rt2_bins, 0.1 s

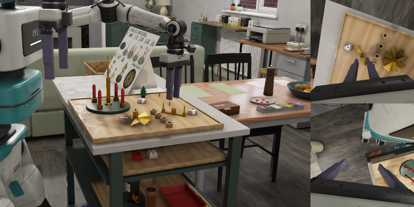R 260 -160 1124, 0 0 -100, 0 100 0, 128. L 593 229 950, -1 -1 -100, -65 -76 1, 30. Camera 568 -1217 1357, -3 96 -29, 100 4 3

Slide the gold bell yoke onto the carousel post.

0 128 128 128 128 128 128 0 130 127 127 128 128 128 195
